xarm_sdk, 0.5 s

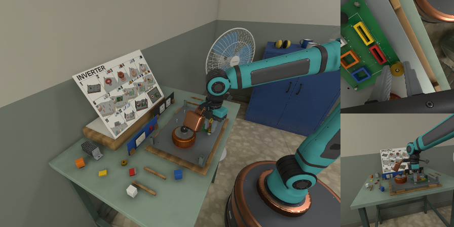R 402 300 888, 0 0 -100, -100 -7 0, 22. Base. Camera 77 818 1385, 62 -53 -58, -66 -75 -1
arm.set_servo_cartesian([402.5, 300.3, 888.0, 179.8, -0.2, -86.2])
arm.set_gripper_position(172)
base.move(0.0, 0.0, 0.0)

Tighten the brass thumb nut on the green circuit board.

arm.set_servo_cartesian([402.9, 300.4, 888.8, 180.1, 0.1, -152.2])
arm.set_gripper_position(89)
base.move(0.0, 0.2, 0.0)
